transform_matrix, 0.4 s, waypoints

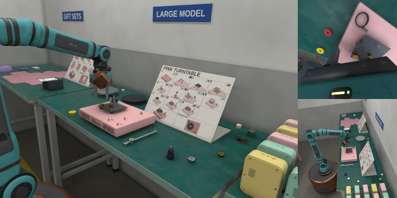R 350 402 104, 0 -1 -100, 99 -10 0, 50. Base. Camera 579 -756 460, 2 95 -30, 100 -1 3
matrix: 0.104 0.995 -0.003 0.350 0.995 -0.104 -0.006 0.402 -0.006 -0.003 -1.000 0.104; gripper: 0.050
base: 0.000 0.000 0.000

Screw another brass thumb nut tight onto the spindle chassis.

matrix: -0.473 0.881 -0.008 0.357 0.881 0.473 -0.004 0.509 0.001 -0.008 -1.000 0.074
